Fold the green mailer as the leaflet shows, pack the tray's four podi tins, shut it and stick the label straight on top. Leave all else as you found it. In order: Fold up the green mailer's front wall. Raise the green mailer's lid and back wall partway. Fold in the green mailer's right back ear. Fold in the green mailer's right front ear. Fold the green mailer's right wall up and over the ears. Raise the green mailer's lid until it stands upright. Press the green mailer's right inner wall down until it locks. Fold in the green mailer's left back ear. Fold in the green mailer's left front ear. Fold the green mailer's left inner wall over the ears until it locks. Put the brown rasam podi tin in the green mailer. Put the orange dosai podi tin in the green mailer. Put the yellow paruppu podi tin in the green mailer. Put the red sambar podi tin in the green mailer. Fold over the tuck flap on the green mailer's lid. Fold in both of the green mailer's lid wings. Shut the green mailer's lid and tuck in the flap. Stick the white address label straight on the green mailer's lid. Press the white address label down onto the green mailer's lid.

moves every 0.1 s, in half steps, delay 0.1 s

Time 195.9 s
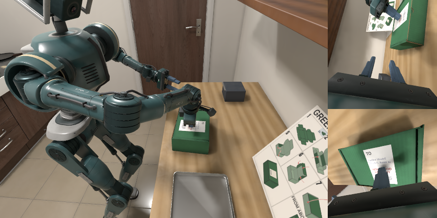C535 R520639417507594533480534408000e469566344 L511621473578516439487599510040e415600558

R465482509
R453496510e492486484
R458510509e494490487 Le498502497
R473522506e498502497 L500502500
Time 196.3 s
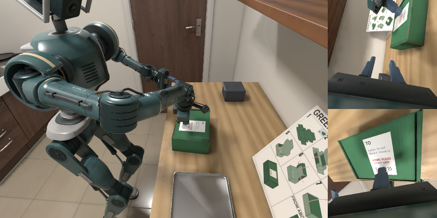C535 R513636419507594533480534408000e468564342 L511620473578516439488599510040e414600557

R489524502500500500500e500510500 Le502504503
R500512500
hold
hold
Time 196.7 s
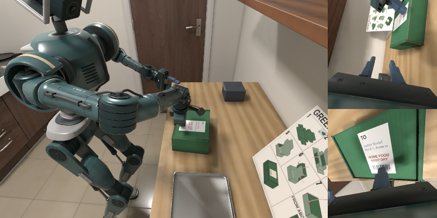C535 R511640419508594533480534408000e468564341 L511621473578516439488599510040e414600558

hold
R496478491
R494452477500500500510
R489440447
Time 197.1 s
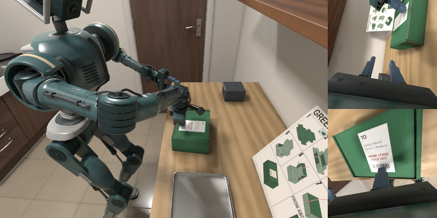C535 R510637418507594533480534408000e468563340 L511621473578516439487599510040e414600558

R477450419500500500519
R473460402e443476425
R472466398499500503511e434478426 Le500500500
R472468394e426482429
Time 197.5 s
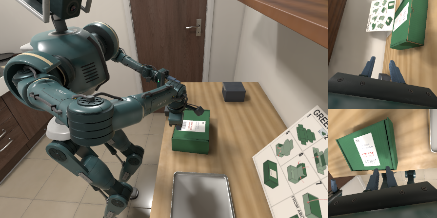C535 R506626401508594534480534408024e458558327 L511621473578516439487599510040e414600557

R470470395500498500511e423492436
R473464395500498500500
R473468402
R483482439
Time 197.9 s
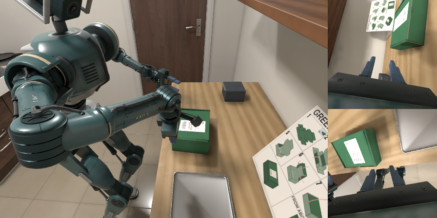C535 R500619379507594534481535408040e442555313 L511621473578516439488599510040e414600558

R493494478
R500500500
hold
hold
